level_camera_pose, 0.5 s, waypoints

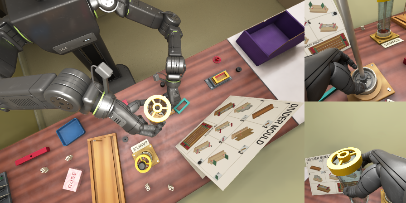R 3 353 70, 74 59 32, 39 0 -92, 47, tips 13 9 104, 20 69 106, 5 69 105, -8 36 47, -18 35 43. L 49 634 163, -40 89 -22, -48 0 88, 24, tips 13 -14 105, 12 -65 106, 6 -37 62, -8 -34 56, -18 -32 50. Base. Camera 696, -2 96 28, 100 2 0
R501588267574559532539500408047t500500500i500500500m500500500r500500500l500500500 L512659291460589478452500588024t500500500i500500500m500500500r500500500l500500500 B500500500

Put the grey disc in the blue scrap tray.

R501588268574559532539500408032t502531492i499484498m500484496r500499500l501499501 L511661290460589478451500587012t501488498i501514497m500500499r499500499l500500499
